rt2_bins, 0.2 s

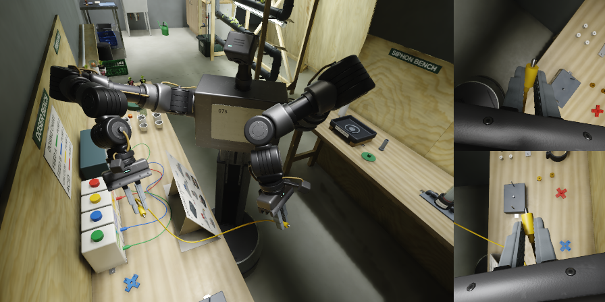R 566 -225 522, 44 39 -80, 66 -75 0, 13. L 515 170 471, 24 37 -90, 84 -54 0, 13. Base. Camera 916 24 1071, -75 -6 -66, -13 99 6

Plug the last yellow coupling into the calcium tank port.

0 129 116 137 132 121 96 254 140 154 147 142 118 78 254 128 128 128
